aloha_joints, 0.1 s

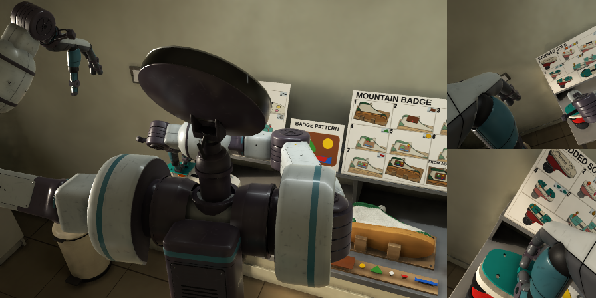R joints 83 -10 -89 79 36 -99 100, 630 330 231, 1 -1 -100, 96 -26 2, 0, tips 24 44 133, 27 69 136, 9 56 79. L joints -3 90 57 114 93 -97 24, 454 521 682, 0 0 -100, -100 0 0, 119, tips 21 14 152, 30 -130 154, 6 -130 154. Torso joints 558. Base. Camera -634 -244 1216, 79 26 -56, 24 -96 -10
[-0.056, 1.565, 0.991, 1.996, 1.620, -1.685, 0.424, 1.00, 0.021, 0.014, 0.152, 0.030, -0.130, 0.154, 0.006, -0.130, 0.154, 1.442, -0.166, -1.548, 1.374, 0.623, -1.728, 1.739, 0.00, 0.024, 0.044, 0.133, 0.027, 0.069, 0.136, 0.009, 0.056, 0.079, 0.558, 0.000, 0.000, 0.000]

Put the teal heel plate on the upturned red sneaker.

[-0.057, 1.565, 0.991, 1.996, 1.620, -1.685, 0.424, 1.00, 0.021, 0.014, 0.152, 0.030, -0.130, 0.154, 0.006, -0.130, 0.154, 1.436, -0.163, -1.555, 1.383, 0.602, -1.723, 1.764, 0.00, 0.025, 0.053, 0.128, 0.029, 0.059, 0.130, 0.009, 0.056, 0.079, 0.558, 0.000, 0.000, 0.000]
